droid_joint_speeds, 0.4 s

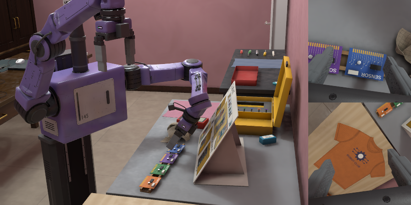R joints 153 1 15 37 60 -158 78, 511 -201 489, 0 0 -100, 0 100 0, 94. L joints 92 64 80 115 -25 -112 109, 350 212 56, -49 -21 -85, -39 92 0, 88. Torso joints 642. Base. Camera 1387 -945 756, -67 67 -32, 72 69 -4

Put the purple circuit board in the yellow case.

[0.02, 0.00, 0.00, 0.02, -0.01, 0.01, 0.00, 0.00, -0.04, -0.51, 0.09, -0.51, 0.11, -0.05, 0.05, 0.06, -0.001, 0.000, 0.000, 0.000]
